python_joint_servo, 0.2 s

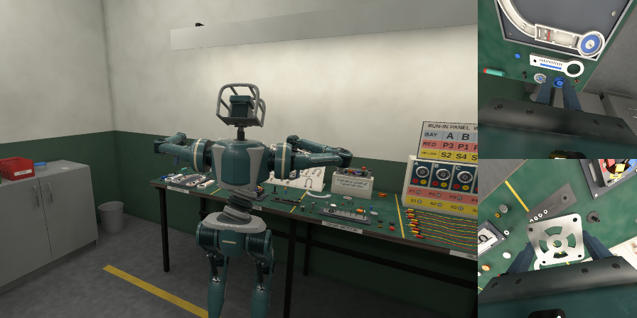R joints 89 68 -74 133 -81 100 -81, 326 -248 162, 1 1 -100, 56 83 1, 90. L joints 93 70 -91 72 -104 87 -105, 495 578 129, 10 24 -96, -96 29 -3, 22. Torso joints 333. Base. Camera -1198 -259 611, 95 21 -23, 22 -98 2
right.servo_j([1.549, 1.187, -1.298, 2.319, -1.411, 1.748, -1.406])
right.gripper.move(0.090)
left.servo_j([1.630, 1.228, -1.582, 1.250, -1.814, 1.518, -1.839])
left.gripper.move(0.022)
torso.move(0.333)
base.move(0.000, 0.000, 0.000)

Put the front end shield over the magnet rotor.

right.servo_j([1.567, 1.114, -1.318, 2.324, -1.407, 1.740, -1.493])
right.gripper.move(0.078)
left.servo_j([1.631, 1.228, -1.582, 1.250, -1.813, 1.520, -1.840])
